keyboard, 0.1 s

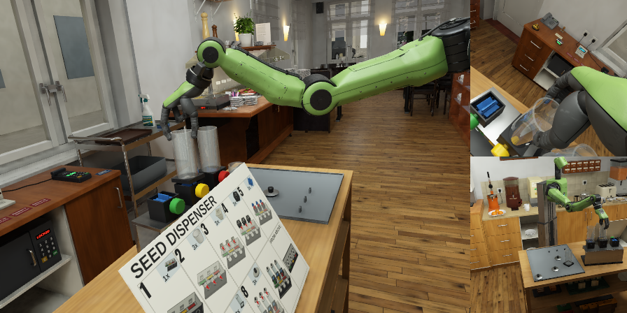R -156 200 850, 2 100 -6, -95 4 29, 51, tips 15 13 125, 24 79 125, 6 79 125, -10 43 56. Base. Camera 519, -2 30 95, 100 8 0

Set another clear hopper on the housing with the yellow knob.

> x15
